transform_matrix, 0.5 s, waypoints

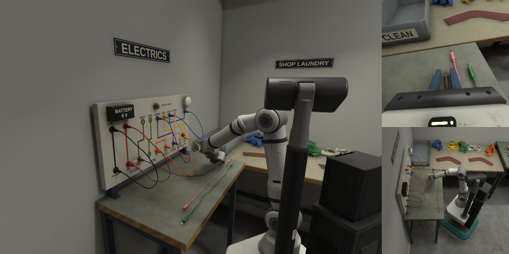R 533 7 21, 43 -65 -63, -84 -55 0, 22. Base. Camera -420 597 492, 90 -37 -23, -38 -93 0
matrix: 0.341 -0.837 0.428 0.533 -0.528 -0.547 -0.649 0.007 0.777 -0.004 -0.629 0.021; gripper: 0.022
base: 0.000 0.000 0.000

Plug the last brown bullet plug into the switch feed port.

matrix: 0.337 -0.841 0.424 0.519 -0.530 -0.542 -0.652 0.028 0.778 -0.005 -0.628 0.017
